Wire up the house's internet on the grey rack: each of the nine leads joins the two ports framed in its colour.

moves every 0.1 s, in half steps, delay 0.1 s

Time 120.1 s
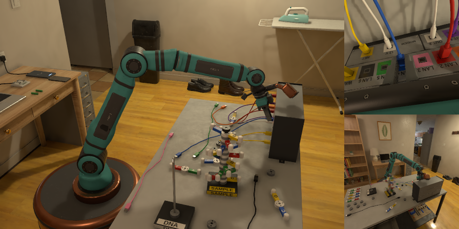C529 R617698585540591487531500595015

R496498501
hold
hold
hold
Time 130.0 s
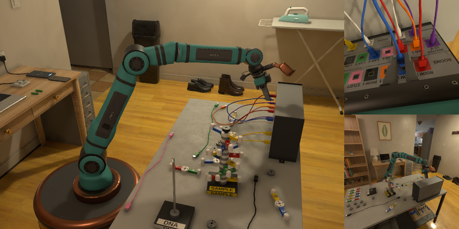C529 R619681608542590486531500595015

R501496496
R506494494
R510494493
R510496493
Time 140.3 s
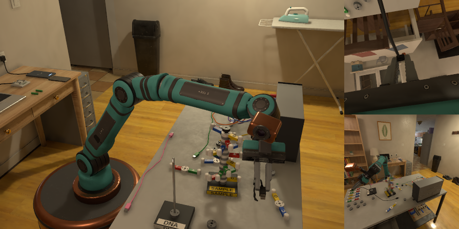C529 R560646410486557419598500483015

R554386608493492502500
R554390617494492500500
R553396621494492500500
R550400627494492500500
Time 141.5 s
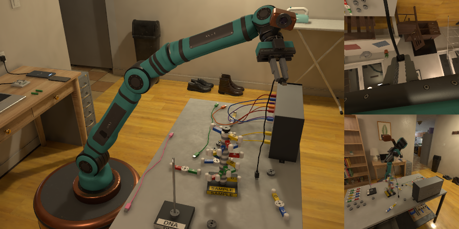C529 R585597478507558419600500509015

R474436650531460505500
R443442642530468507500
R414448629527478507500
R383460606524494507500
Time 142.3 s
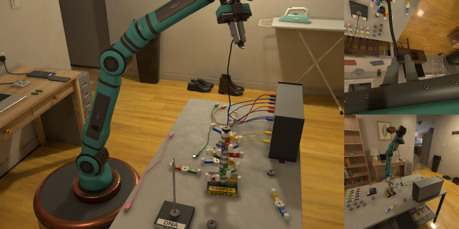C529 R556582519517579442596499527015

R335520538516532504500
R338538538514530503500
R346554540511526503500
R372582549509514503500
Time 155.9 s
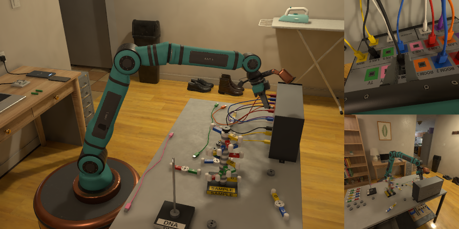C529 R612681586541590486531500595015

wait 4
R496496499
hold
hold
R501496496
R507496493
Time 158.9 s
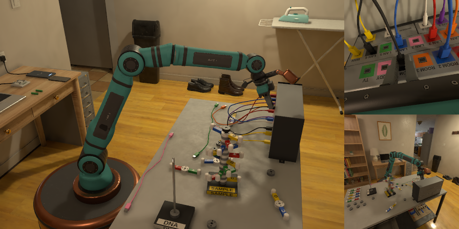C529 R616681585542590487531500595015

hold
hold
R489488509
R475470523500498500500
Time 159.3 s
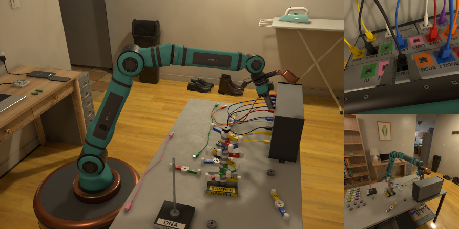C529 R616681585542590487531500595024

R453458552500488500500
R432456590500470500500
R420472620500452500500
R413488638500440500500
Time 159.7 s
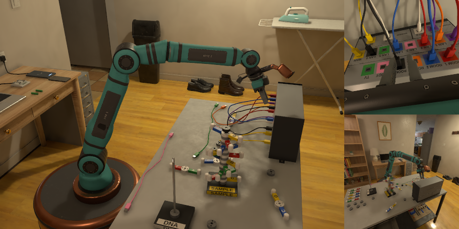C529 R610676593542590489524500597024

R414508643500434500500
R414522646501432501500
R416534647503430500500
R416544644503430500500
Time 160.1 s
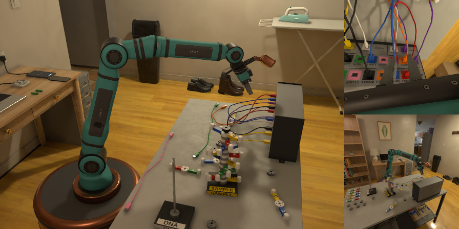C529 R595676618544590505486501599024

R417554640503430500500
R419562636501430501500
R421572633501430501500
R424580630501430501500
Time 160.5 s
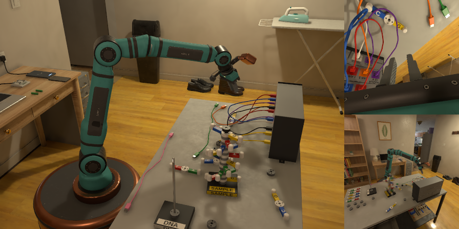C529 R581685643538590522447501585024

R427590621501434501500
R432600613503440503500
R443600590503454503500
R461588563504472501500
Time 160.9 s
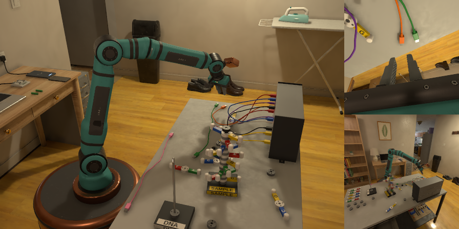C529 R568700665525590535418501557024

R478560534503488500500
R489530514
R494510503
hold
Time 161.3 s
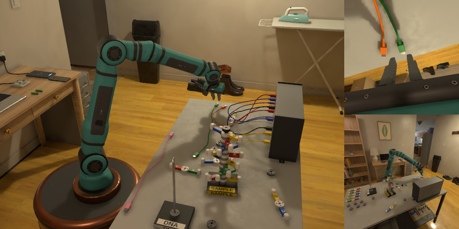C529 R563713673520590539411500546024

R499498499
hold
hold
R500514503500498500500
R501532504
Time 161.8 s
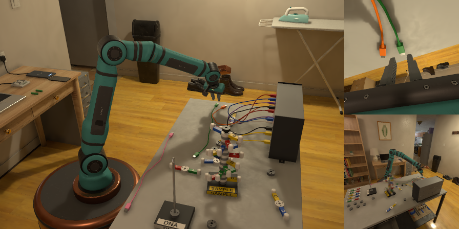C529 R563714673520590539411500546024

R502546507
R500544506
R499532504
R499524501
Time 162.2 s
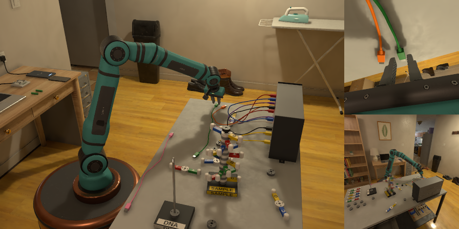C529 R563720674520590539411500545024

hold
R499504499
hold
R499496499500500500476
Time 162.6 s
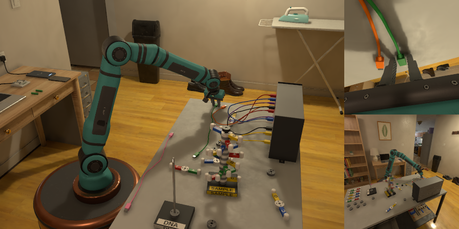C529 R563724675520590539411500545024

hold
hold
hold
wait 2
R497470497499502501500
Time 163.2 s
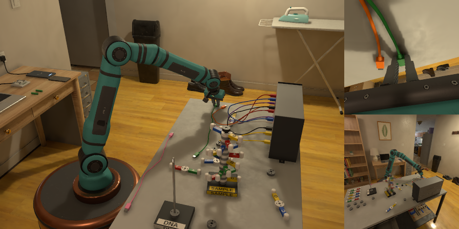C529 R564724675520590539411500545015

R493438493496506501500
R488396483489518506500
R480370472482530510500
R474352461480538512500
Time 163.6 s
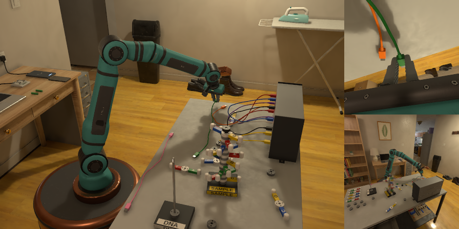C529 R562713673520592535414500551015

R468348452483538512500
R465348444486538512500
R462352438487536510500
R458356431492538509500
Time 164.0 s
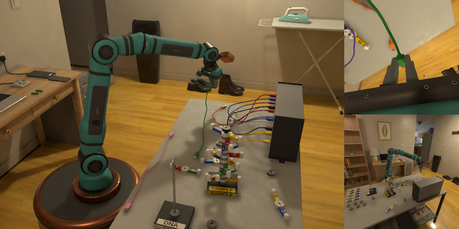C529 R557687665519596521428499570015

R455360426493536507500
R453366416494538506500
R456372407494538506500
R456384396496540504500
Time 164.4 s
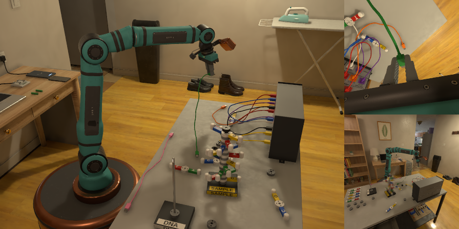C529 R550663651519597512446500584015

R454396383497542503500
R458420368499546501500
R464448356500548500500
R478488348500550492500
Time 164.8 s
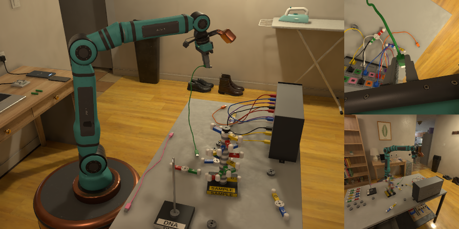C529 R542645630519598506470500595015

R495524347501550482500
R513556354501550467500
R532574364499546460500
R555586380497540466500
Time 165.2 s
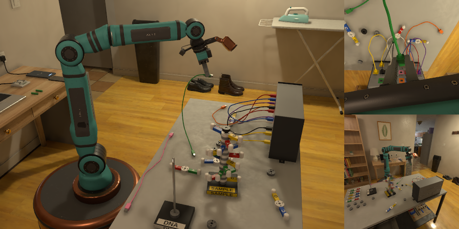C529 R542650605532595500501499600015

R575592394495532476500
R601592414496524487500
R616588429497518494500
R629580447499514499500
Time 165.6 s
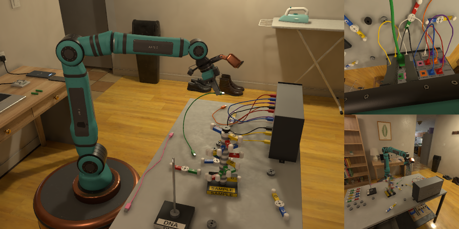C529 R556665587544589491520500598015

R637576463499512499500
R641574475499510499500
R641574481499508499500
R637578485500506500500
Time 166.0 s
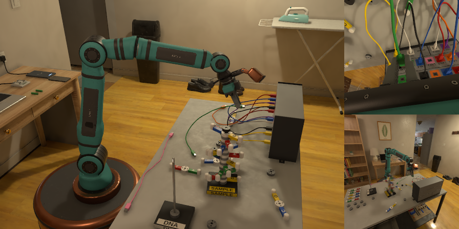C529 R580679580543589487527500596015

R630582487500506500500
R607580487
R582570487500502500500
R552544486
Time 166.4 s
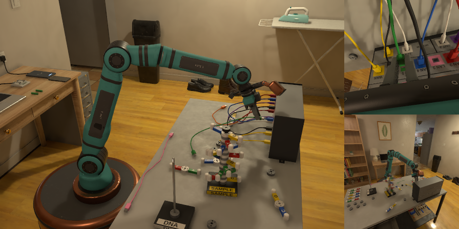C529 R602693578541590486531501595015

R532518490
R515502493501500499500
hold
hold
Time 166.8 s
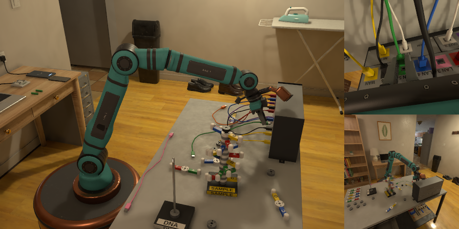C529 R608698576542590486531500595015

hold
R501496499
R507496496
R511496494
R511498494
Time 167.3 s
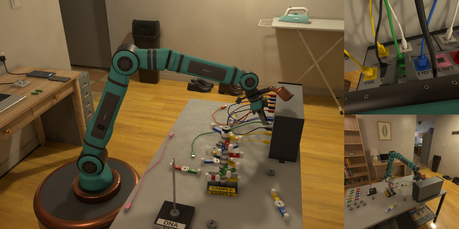C529 R609698576542590486531500595015

R511498494
R513498493
R515496493
R517496491
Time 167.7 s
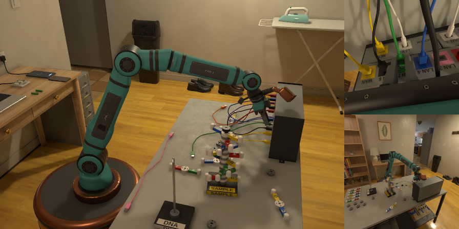C529 R612698575541590487531500595015

R518496493
R520496491
hold
hold
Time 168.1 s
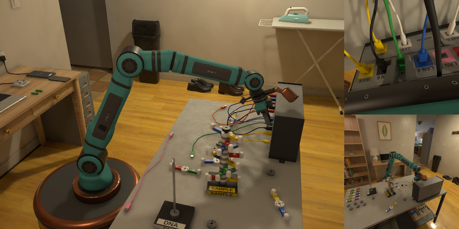C529 R613698574540591487531500595015

R504496499
R496496501
R494496500
R494496500
hold
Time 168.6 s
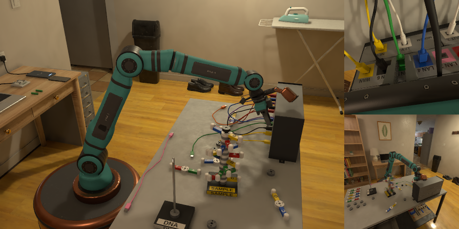C529 R613698574542590487531500595015

hold
R496496499500500500510
R496496499500500500509
hold
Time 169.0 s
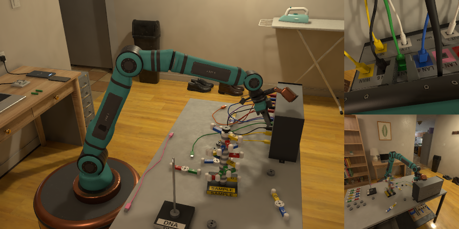C529 R613698574542590487531500595025

hold
R487490499
R467474499500502500500
R435464492500514500500
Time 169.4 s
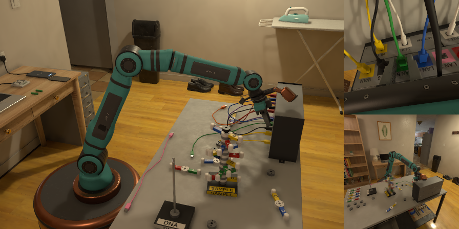C529 R612697574542590487531500595024

R399466483500532500500
R374480475500548500500
R361492468500558500500
R358500465499562501500
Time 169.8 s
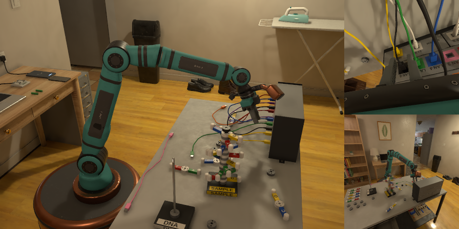C529 R595693572539590479549500587024

R359508464499564501500
R359514464499566501500
R359518464499566501500
R358522465500566503500
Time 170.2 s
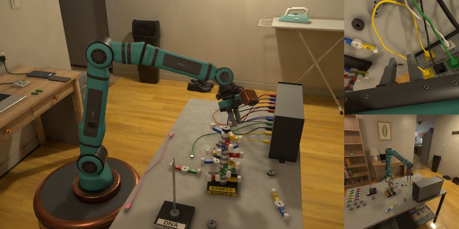C529 R570694565528590466578499562024

R358526465500566503500
R358530465500566503500
R361534465499566501500
R365542467499562501500
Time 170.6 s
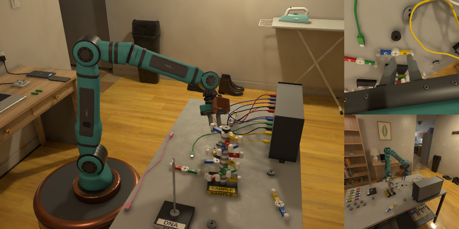C529 R546699560512590458596499526024

R369552468499558501500
R389558476500546503500
R422558483500528503500
R456546491
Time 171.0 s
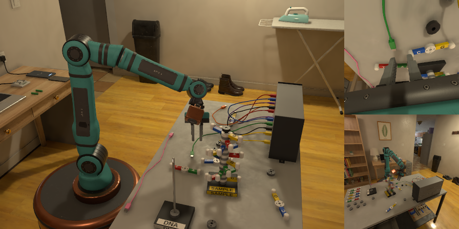C529 R524708554498590456600499494024

hold
hold
R499500501
hold
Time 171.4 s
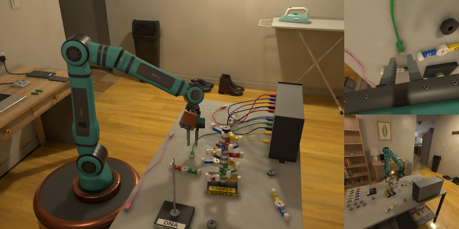C529 R521713554496590456600500491024

hold
hold
R499514496501502499500
R497532494501504499500
R498546493
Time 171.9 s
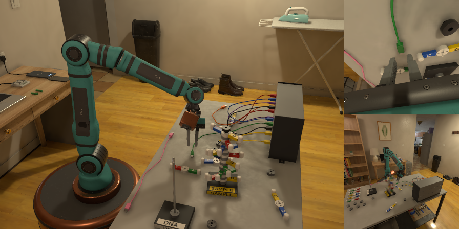C529 R521714554496590456600500491024

R499544496500502500500
R497534497500502500500
R499524499
R499512499
